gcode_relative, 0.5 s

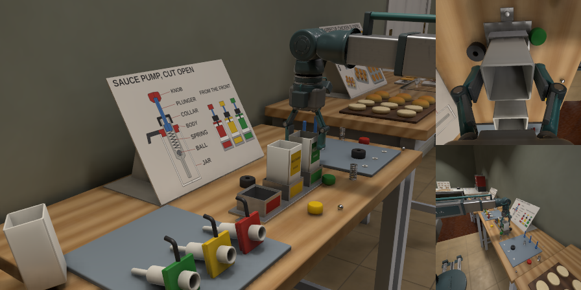R 695 -49 102, 0 1 -100, -100 1 0, 70. Base. Camera 224 931 425, 57 -77 -29, -80 -59 -1

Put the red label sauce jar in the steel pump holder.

G91 G1 X0.3 Y1.4 Z31.9 A0.0 B0.0 C0.0 S75.2
